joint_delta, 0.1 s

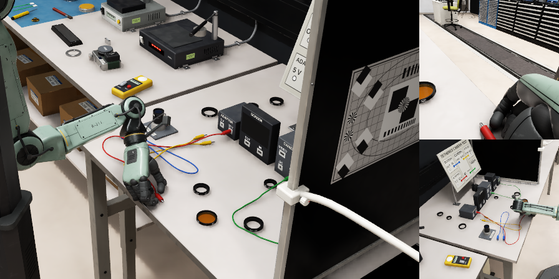R joints 39 -1 94 -44 -109 149, 232 -352 0, -6 -49 -87, -99 12 0, 15, tips 22 32 128, 23 81 131, 8 52 89, -13 49 80. Torso joints 823. Base. Camera -1091 -648 1098, 83 10 -55, 15 -99 5

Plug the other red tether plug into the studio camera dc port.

R500500495501504505501t500500500i500500500m500500500r500501499 B500500500
